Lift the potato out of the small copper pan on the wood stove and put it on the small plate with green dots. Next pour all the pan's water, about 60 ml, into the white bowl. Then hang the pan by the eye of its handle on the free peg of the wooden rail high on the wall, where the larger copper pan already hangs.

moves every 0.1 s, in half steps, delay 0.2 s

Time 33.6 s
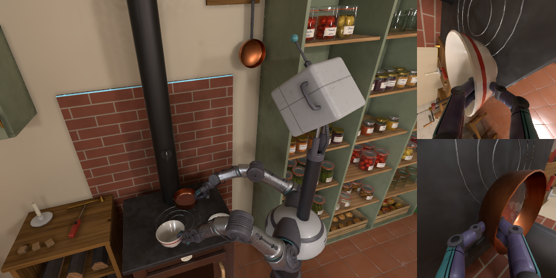C529 R476730501437577499425439475000t500496594i508505596m492505597e554677488 L460726431443571542557570458002t500509595i508495597m492495596e521661390

hold
Li500518489
hold
hold
hold
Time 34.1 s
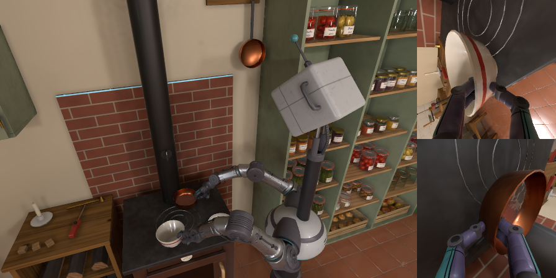C529 R476730501437577499425439475000t500496594i508505596m492505597e554677488 L460726431443571542557570458002t500509595i508495597m492495596e521661390

hold
Rt500520487i500479485m500479484
hold
hold
hold
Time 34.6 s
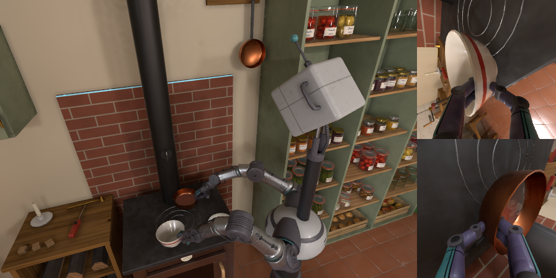C529 R476730501437577499425439475000t500496595i508505596m492505597e554677488 L460726431443571542557570458002t500509595i508495597m492495596e521661390

R505466504504494502500 L513494511501504502500
R510436510505486501500 L527492524501510502500
R514430517508480502500 L544492541501516502500
R517440522511474503500 L557492555500520500500
R517448525511470503500 L562492559500522500500
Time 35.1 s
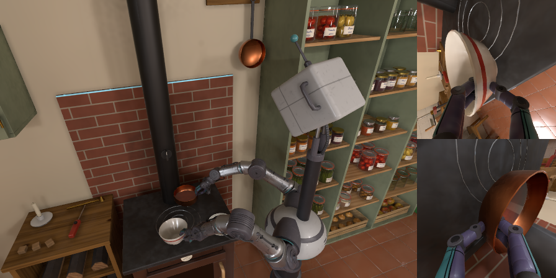C529 R477721503437577497427439468000t500495595i508505596m492505597e556675489 L464725435445571545555571456002t500509595i508495597m492495596e522660391

R517456525513470502500 L562494559501522502500
R518464524514470504500 L560496560501524502500
R519468526512468505500 L561496562500524500500
R517470525511468503500 L563496561500522500500
R517474525513470502500 L560496560503522501500t500484492i500519488m500513493
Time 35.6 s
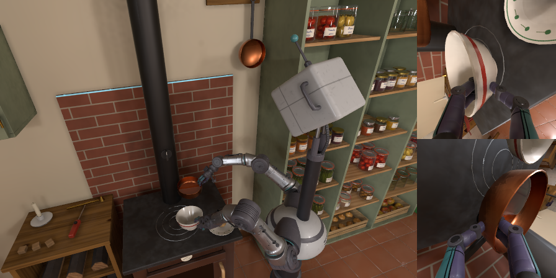C529 R482710509438577488441443443000t500495595i508505596m492505597e561672496 L481724452456571555544571445002t500509595i508495597m492495596e527656398

R515480522514472504500 L554498554503520501500
R509486516515472505500t500520488m500478483 L546498548500518500500
R498486504519478510500 L528496528500512500500
R486482492524482514500
R482480485528484516500
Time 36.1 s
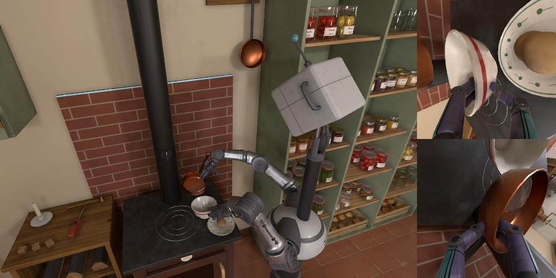C529 R485705515440578482461452422000t500495595i508504596m492505597e562674501 L495724467467571562534570438002t500509595i508496597m492495596e531656406

R484480484529486518500 L501498497
R487482485527486519500 L502498499
R488482484525488520500
R491482484523488519500i500481488m500476482
R492484486522490518500
